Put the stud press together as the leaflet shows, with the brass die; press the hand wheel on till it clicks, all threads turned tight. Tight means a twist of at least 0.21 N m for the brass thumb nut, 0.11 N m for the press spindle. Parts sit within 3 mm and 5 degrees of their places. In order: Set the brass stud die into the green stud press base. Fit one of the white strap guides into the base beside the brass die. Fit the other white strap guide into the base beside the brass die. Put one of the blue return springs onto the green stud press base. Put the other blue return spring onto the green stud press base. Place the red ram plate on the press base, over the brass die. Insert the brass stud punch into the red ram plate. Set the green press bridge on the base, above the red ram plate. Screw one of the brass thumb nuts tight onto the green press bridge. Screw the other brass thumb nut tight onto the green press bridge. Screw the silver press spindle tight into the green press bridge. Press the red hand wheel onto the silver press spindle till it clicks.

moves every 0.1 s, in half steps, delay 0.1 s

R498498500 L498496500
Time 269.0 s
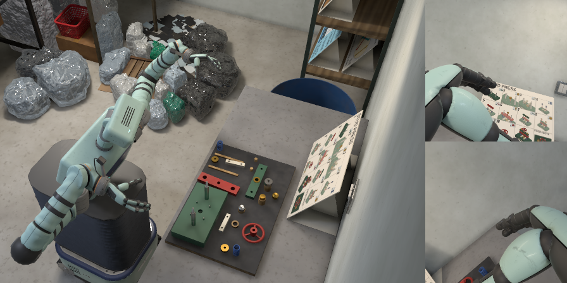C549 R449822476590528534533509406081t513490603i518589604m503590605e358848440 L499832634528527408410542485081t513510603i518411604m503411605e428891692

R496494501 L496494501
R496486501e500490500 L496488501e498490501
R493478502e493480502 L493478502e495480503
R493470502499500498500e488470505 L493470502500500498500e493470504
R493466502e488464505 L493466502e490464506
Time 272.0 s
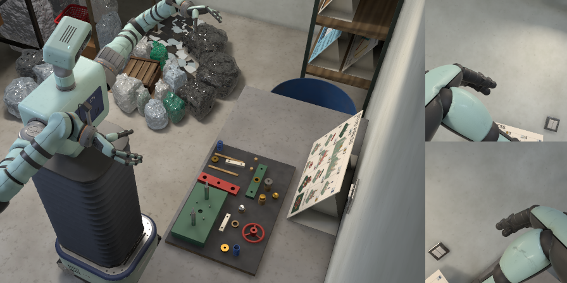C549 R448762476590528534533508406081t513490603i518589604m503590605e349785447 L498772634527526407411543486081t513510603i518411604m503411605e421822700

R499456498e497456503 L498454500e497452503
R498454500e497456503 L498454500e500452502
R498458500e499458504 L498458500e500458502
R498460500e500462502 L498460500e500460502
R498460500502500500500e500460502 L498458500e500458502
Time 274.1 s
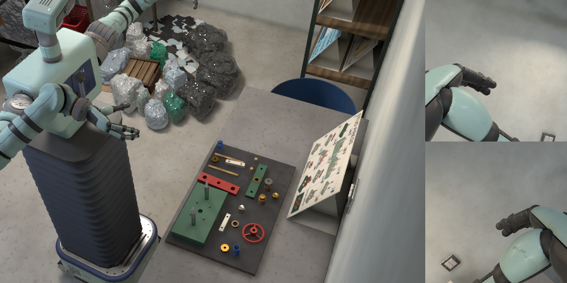C549 R450737474590528534533508406081t513490603i518589604m503590605e351760441 L500748632528525407411542485081t513510603i518411604m503411605e425797694

B543470500
B547467500
B548467500
B544470500
B537475500
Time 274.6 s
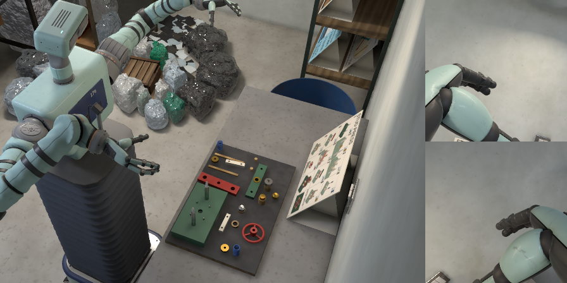C549 R467739443590528534533510406081t513490603i518589604m503590605e366760414 L517748601527527408410542486081t513510603i518411604m503411605e439797667

B527481500
B516489500
hold
hold
L495498513500500500500
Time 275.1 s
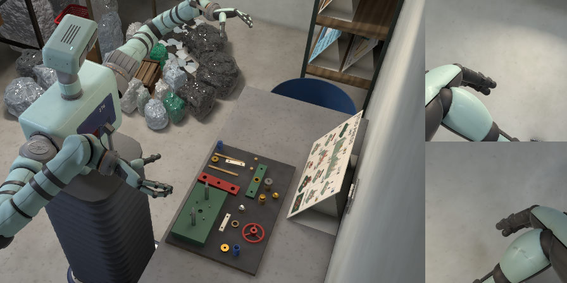C549 R473738432589528535533510406081t513490603i518589604m503590605e371759406 L522748590527527408410542485081t513510603i518411604m503411605e443798659

L501498502
L506498491
R505502489
hold
hold
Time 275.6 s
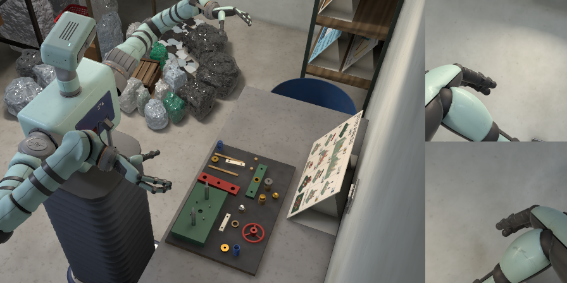C549 R473738434590528534533509406081t513490603i518589604m503590605e371760406 L522748592527527408410542486081t513510603i518411604m503411605e444797659

hold
hold
hold
Li499500500m500511500
Li497500500m500533492
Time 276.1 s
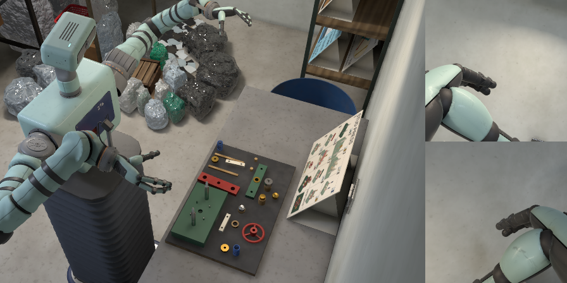C549 R472738435590528534533509406081t513490603i518589604m503590605e371760406 L522748593527526408410542485081t513510603i518411604m503411605e444797659

Li496500500m501548473
Li496500500m502540461
Lm502521466
Lm501506481
hold
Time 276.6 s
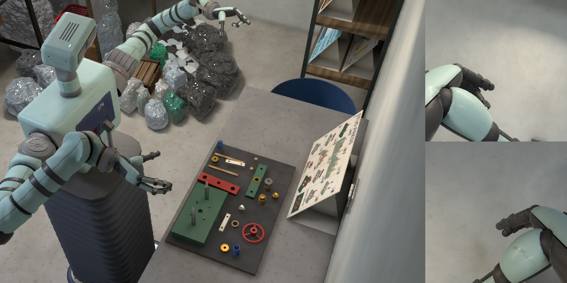C549 R472738434590528534533509406081t513490603i518589604m503590605e371760406 L522748592527527408410542485060t513510603i513412604m505463567e444797659

R498498500
L499500498m500500499
L506512499503498503500
L520536501508496508500e507516496
L533570500513496514500e517536488
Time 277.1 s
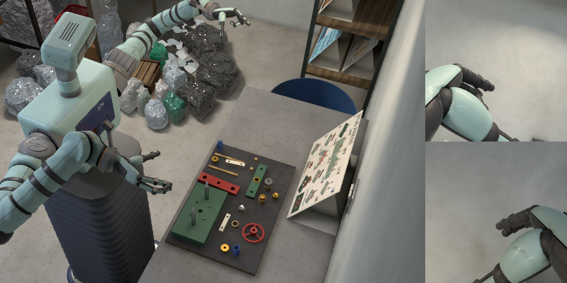C549 R472738434590528534533509406081t513490603i518589604m503590605e371760406 L524751592528529408410540485060t513511603i513412604m505463563e445798658

L547604495520494519500e523546483
L553634484527496523500e531552475
L554658466535498527500e542560463
L547674443542502531500e551564451
L536680420548510530500e557562442
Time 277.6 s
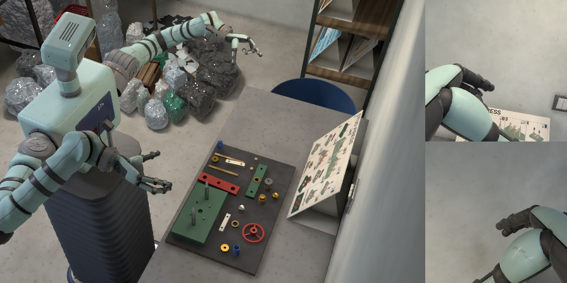C549 R472738434590528534533509406081t513490603i518589604m503590605e371760406 L536783589523551417404526490060t513511603i513412604m505463563e452811652

L520674402553516525500e564556431
L503658387559520519500e567548422
L488634382561526513500e568536416
L479606386561528505500e564524415
L476580397558528498500e557516417
